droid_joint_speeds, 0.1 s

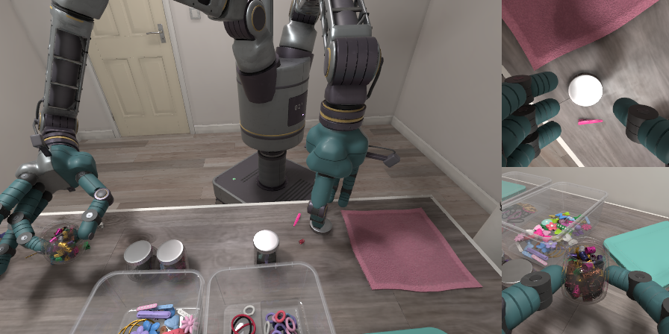R joints 84 44 -17 91 -78 -77 116, 261 -994 142, 88 -33 -34, -32 -94 7, 48, tips 0 -40 231, 37 124 232, 0 36 234, -37 125 232. L joints -52 88 -8 40 -5 67 157, 596 -507 82, 0 -1 -100, 24 -97 1, 69, tips 0 50 232, 37 -47 235, 0 -47 235, -37 -47 235. Torso joints 54. Camera 788 -952 539, -58 57 -58, 72 69 -5

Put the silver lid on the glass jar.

[0.00, -0.02, -0.01, 0.04, -0.04, -0.02, -0.02, 0.84, 0.000, 0.000, 0.000, 0.000, 0.000, 0.000, 0.000, 0.000, 0.000, 0.000, 0.000, 0.000, 0.00, 0.01, 0.00, 0.01, 0.00, -0.02, 0.00, 0.66, 0.000, 0.000, 0.000, 0.000, 0.000, 0.000, 0.000, 0.000, 0.000, 0.000, 0.000, 0.000, 0.000]
